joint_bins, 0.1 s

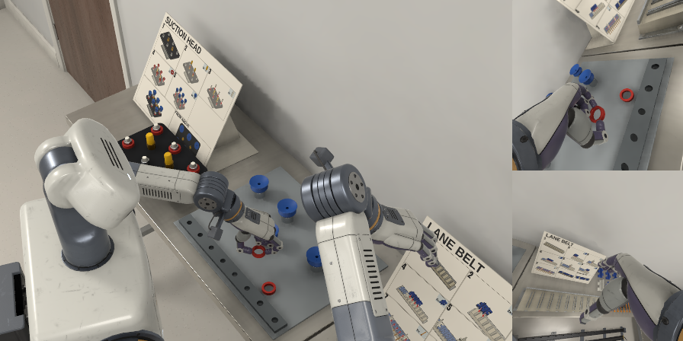R joints 100 34 -58 110 -106 112 -113, 500 -118 518, 0 0 -100, 100 0 0, 96, tips 15 -12 123, 21 106 124, 4 106 125, -13 107 122, -28 104 102. L joints -20 54 -4 120 42 -49 8, 404 320 49, 0 0 -100, -94 35 0, 17, tips 17 -24 106, 17 -68 108, 6 -44 67, -10 -40 59, -21 -40 54. Torso joints 841. Base. Camera 122 -775 1445, 18 69 -70, 96 -28 -3

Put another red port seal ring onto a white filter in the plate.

128 128 128 128 128 128 128 255 128 128 128 128 128 128 128 128 128 128 128 128 128 128 128 114 126 144 135 123 125 140 6 128 128 128 128 128 128 128 128 128 128 128 128 128 128 128 128 128 128 128
